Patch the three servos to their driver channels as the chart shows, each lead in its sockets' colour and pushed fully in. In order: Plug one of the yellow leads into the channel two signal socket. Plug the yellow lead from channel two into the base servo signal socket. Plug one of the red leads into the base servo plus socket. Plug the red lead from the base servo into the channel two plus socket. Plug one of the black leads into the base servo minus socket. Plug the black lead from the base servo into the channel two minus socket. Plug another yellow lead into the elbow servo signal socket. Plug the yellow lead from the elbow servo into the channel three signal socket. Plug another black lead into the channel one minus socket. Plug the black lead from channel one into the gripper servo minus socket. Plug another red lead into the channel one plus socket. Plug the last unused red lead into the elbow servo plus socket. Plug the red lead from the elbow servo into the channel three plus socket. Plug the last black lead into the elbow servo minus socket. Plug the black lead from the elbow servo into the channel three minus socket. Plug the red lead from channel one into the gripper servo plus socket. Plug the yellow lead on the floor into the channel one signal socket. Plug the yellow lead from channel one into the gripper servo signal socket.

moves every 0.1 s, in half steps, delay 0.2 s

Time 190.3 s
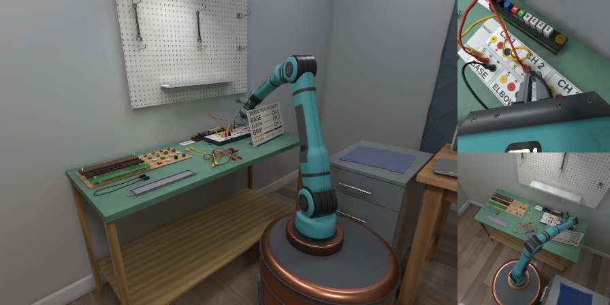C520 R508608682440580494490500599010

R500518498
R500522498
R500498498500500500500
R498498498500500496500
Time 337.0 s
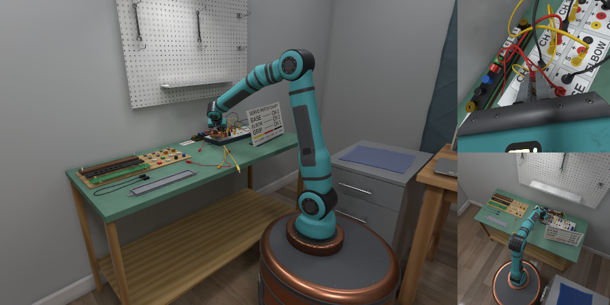C520 R482611659507573568599500489010

hold
R500498500496500500500
R500498500496500500500
hold
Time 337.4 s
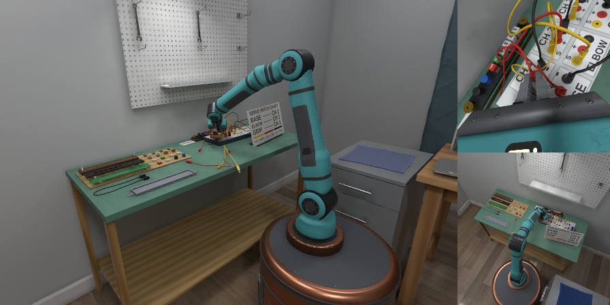C520 R482612659507572569599500489010

hold
hold
hold
R500498500498500500510
R500498500498500500509
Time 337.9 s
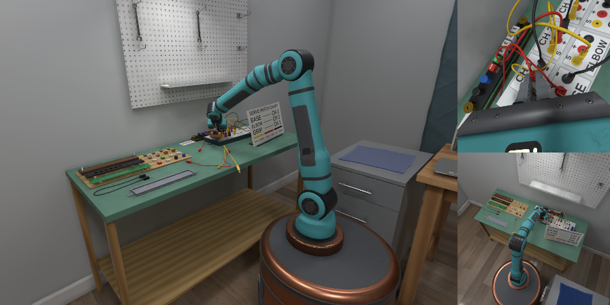C520 R482612659508573568599500489010

hold
hold
hold
hold
hold
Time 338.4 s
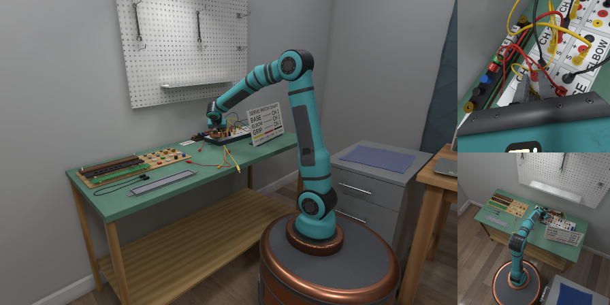C520 R482612659508574567599500489019

hold
R502500500
hold
hold
R502498500
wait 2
R501480490502498504500
R498462480505498506500
R495442462507500513500
